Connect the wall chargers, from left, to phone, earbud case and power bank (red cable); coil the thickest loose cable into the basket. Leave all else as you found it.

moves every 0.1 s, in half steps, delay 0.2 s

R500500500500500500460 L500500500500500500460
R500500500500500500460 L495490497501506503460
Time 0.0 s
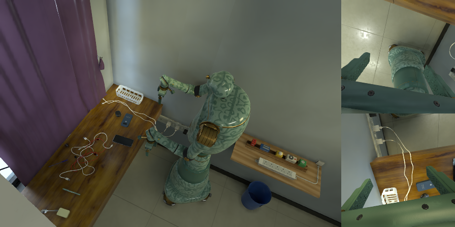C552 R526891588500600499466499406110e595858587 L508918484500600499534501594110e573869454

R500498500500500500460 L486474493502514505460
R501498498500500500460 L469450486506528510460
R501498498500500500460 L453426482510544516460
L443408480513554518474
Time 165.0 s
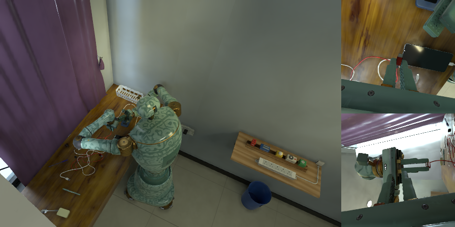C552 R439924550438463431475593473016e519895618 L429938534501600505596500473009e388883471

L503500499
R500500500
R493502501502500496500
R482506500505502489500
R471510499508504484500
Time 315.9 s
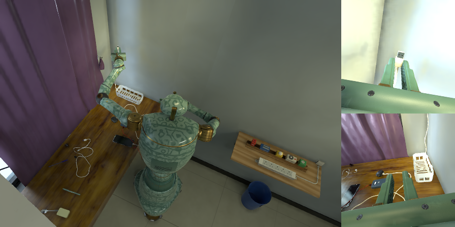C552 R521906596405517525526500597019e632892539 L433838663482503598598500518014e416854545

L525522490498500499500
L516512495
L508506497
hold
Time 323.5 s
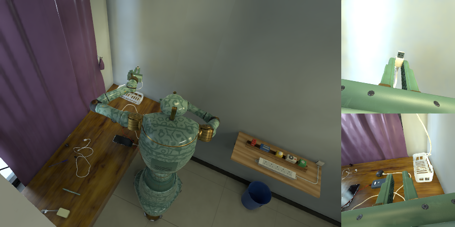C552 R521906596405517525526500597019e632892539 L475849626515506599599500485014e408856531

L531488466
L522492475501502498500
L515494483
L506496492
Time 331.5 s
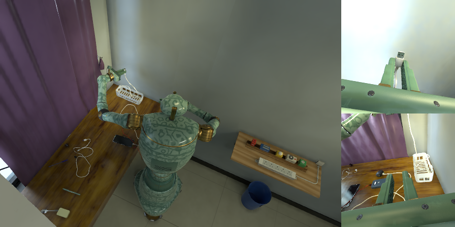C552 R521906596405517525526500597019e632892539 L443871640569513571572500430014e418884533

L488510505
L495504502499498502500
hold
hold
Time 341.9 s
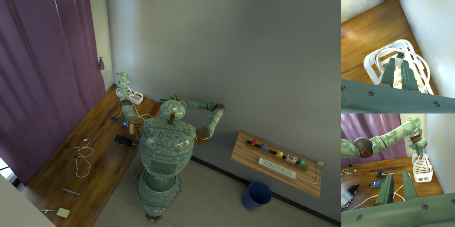C552 R521906596405517526526500596019e639875560 L434951658488597522588500547014e454904575

L502526492
L502524496
L502520496
L502512496
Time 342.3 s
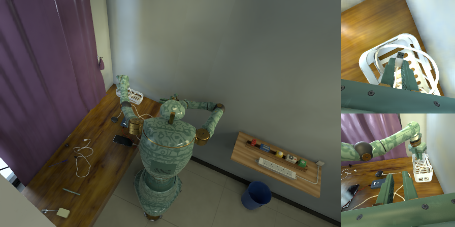C552 R521906596405517526526500596019e639875560 L434956656488597522588500547014e454908573

L501506498
hold
L498498499
hold
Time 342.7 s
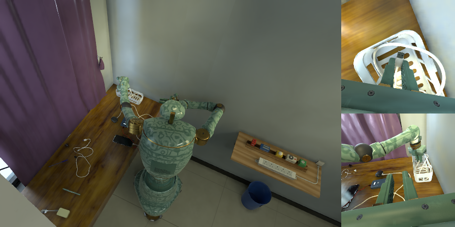C552 R521906596405517526526500596019e639875560 L435959656488597522588500547014e454909573

hold
hold
L501504498
L501508498
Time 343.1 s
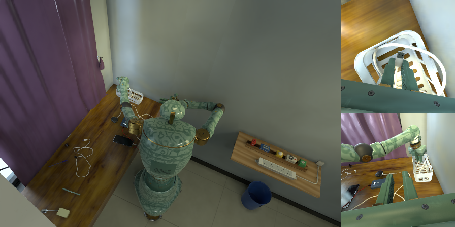C552 R521906596405517526526500596019e639875560 L434959656488597522588500547014e454909573

L500510500
L500510500
hold
hold
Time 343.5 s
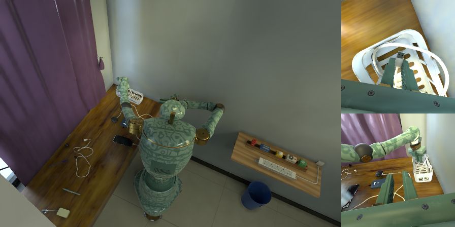C552 R521906596405517526526500596019e639875560 L434961656488597522588500547014e454909573

hold
L501500498500500500510
L501500498500500500508
hold
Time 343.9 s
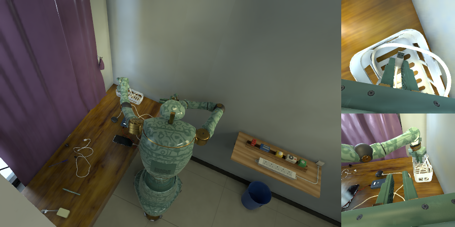C552 R521906596405517526526500596019e639875560 L434961656488597522588500547014e454909573

hold
hold
hold
L499490497
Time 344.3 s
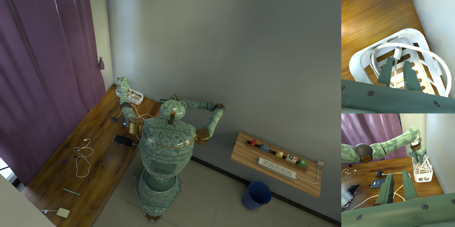C552 R521906596405517526526500596019e639875560 L435962656488597522588500547022e454909573

L500480496
L505466491
L506454488
L506448488
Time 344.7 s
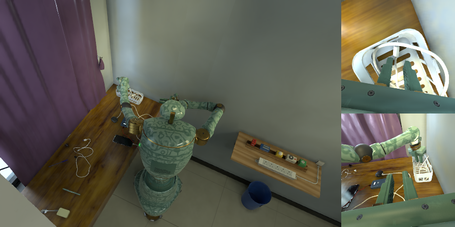C552 R521906596405517526526500597019e639875560 L435958655488597522588500547022e453910572

L506446488498500499500
L513450489
L522454489496500498500
L534462491493500496500
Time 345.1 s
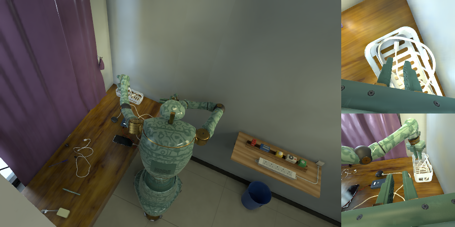C552 R521906596405517526526500597019e639875560 L437946653489597521588500547022e453911572

L545470492491500495495e522486514
Re500500500 L548476493491500495500
L546482494491500495500
L537488494493500496500
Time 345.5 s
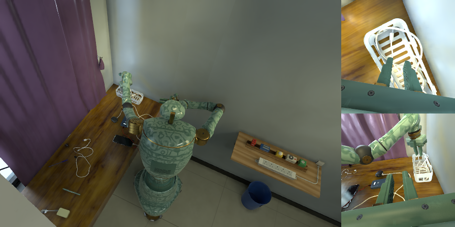C552 R521906596405517526526500596019e639875560 L444940651491598517588500547017e458909574

L524490497495500497500
L513494497
hold
hold
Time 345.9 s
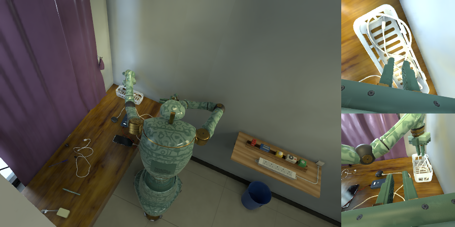C552 R521906596405517526526500596019e639875560 L451938650493599512588500547017e462908576

hold
L505504498505500503500
L512512499511498505500
L520522497516498508500
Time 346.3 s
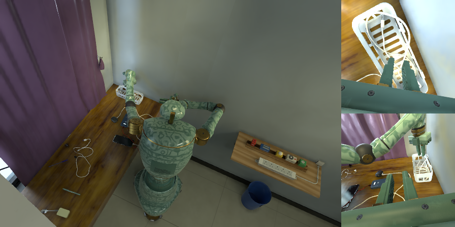C552 R521906596405517526526500596019e639875560 L451938650493599513588500547017e462909575

L522530496520498510500
L517534498516498508500
L509534500509500505500
L502532501504500502500
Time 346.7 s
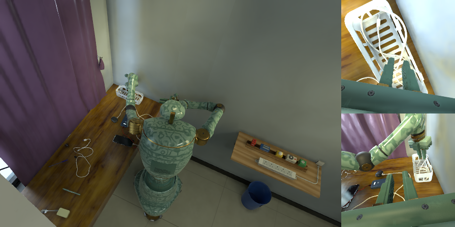C552 R521906596405517526526500597019e639875560 L456944650486596525588500548017e462920569

L499530502
L499524502
L500516500
L498508499
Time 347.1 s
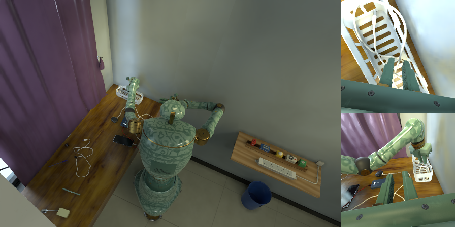C552 R521906596405517526526500596019e639875560 L456951651485595527588500548017e461922567

hold
hold
hold
L501498498500500500495
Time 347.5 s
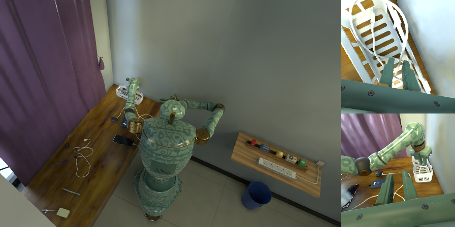C552 R521906596405517526526500596019e639875560 L456952651485595527588500548017e461922567

hold
L501498498500500500497
hold
L500498500500500500497
